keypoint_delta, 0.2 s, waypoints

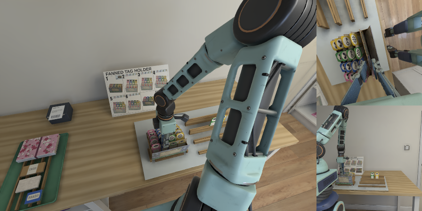R 32 635 389, 1 100 -4, 26 -5 -97, 20. Base. Head -15 45. Camera 783, 0 71 71, 100 0 0

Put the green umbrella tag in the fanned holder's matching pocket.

R500500500501499495499499504 B500500500 E500500
